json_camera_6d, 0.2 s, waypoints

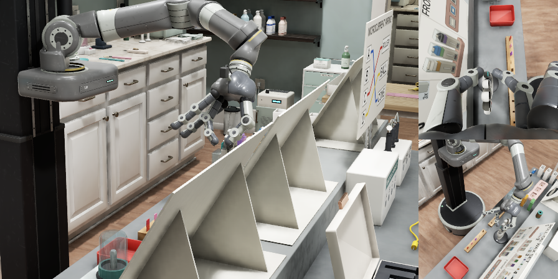R 34 -4 1732, -24 92 -30, -90 -9 43, 17, tips 0 -21 176, 30 123 159, 0 19 178, -30 124 157. Camera 1536, 2 -96 -27
{"arm": {"position": [0.034, -0.004, 1.732], "rotation": [-0.374, -0.371, -0.850, -0.896, -0.092, 0.435], "gripper": 0.017, "thumb": [0.000, -0.021, 0.176], "index": [0.030, 0.123, 0.159], "middle": [0.000, 0.019, 0.178], "ring": [-0.030, 0.124, 0.157]}}

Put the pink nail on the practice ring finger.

{"arm": {"position": [0.025, -0.019, 1.723], "rotation": [-0.375, -0.371, -0.850, -0.896, -0.092, 0.435], "gripper": 0.018, "thumb": [0.000, -0.021, 0.176], "index": [0.030, 0.124, 0.158], "middle": [0.000, 0.019, 0.178], "ring": [-0.030, 0.124, 0.157]}}
